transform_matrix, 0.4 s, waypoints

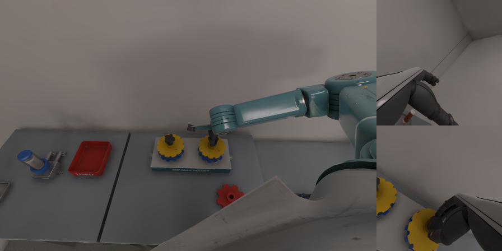R 383 -301 991, -9 8 -99, 75 -65 -12, 33, tips 15 22 124, 21 69 125, 4 70 125. L 364 375 1142, 92 -36 13, -31 -90 -29, 96, tips 15 12 123, 21 -106 124, 4 -106 125. Base. Head -28 51. Camera 89 -36 1548, 56 -30 -78, -47 -88 0
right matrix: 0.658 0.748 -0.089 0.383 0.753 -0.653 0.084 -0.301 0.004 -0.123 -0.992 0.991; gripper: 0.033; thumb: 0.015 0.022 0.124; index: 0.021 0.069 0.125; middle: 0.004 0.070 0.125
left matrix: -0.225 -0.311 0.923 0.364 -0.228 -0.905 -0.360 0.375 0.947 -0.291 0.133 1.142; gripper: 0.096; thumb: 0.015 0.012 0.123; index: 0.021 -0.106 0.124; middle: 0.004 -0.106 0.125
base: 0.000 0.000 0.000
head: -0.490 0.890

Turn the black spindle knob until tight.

right matrix: 0.999 -0.035 0.007 0.382 -0.036 -0.992 0.119 -0.303 0.003 -0.120 -0.993 0.991; gripper: 0.018; thumb: 0.017 0.035 0.122; index: 0.021 0.059 0.123; middle: 0.004 0.064 0.123
left matrix: -0.226 -0.311 0.923 0.364 -0.228 -0.905 -0.360 0.376 0.947 -0.291 0.133 1.142
